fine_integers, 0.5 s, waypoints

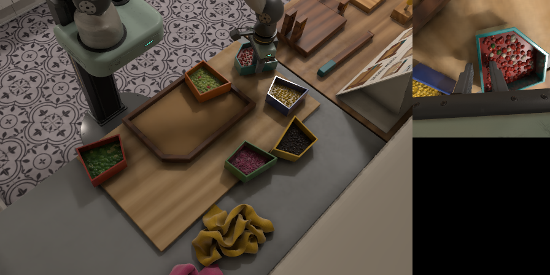R 502 267 911, 0 0 -100, -87 50 0, 26. Base. Camera 943 -435 1845, -34 37 -87, 70 72 3
50186,26651,91120,-15767,27147,-12,2608,0,0,0

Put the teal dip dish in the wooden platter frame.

50197,26662,91149,-15767,27136,-14,8,-2,-13,0
